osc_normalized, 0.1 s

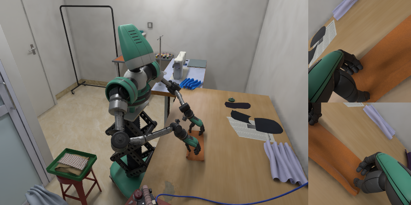R 488 -165 849, 1 1 -100, 94 35 1, 16, tips 16 41 124, 21 73 125, 4 72 125, -13 73 122, -28 75 110. L 481 59 815, -1 0 -100, -100 -8 1, 53, tips 11 -4 124, 21 -73 125, 4 -72 125, -12 -73 122, -28 -75 109. Base. Camera 613 -1075 1731, -33 80 -51, 93 38 -1

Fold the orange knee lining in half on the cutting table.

[0.013, 0.000, -0.029, -0.002, 0.007, -0.007, 0.68, 0.000, 0.000, 0.000, 0.000, 0.000, 0.000, 0.000, 0.000, 0.000, 0.000, 0.000, 0.000, 0.000, 0.000, 0.000, 0.000, 0.000, 0.000, 0.000, 0.000, 0.000, -0.12, 0.000, 0.000, 0.000, 0.000, 0.000, 0.000, 0.000, 0.000, 0.000, 0.000, 0.000, 0.000, 0.000, 0.000, 0.000, 0.000, 0.000, 0.000]
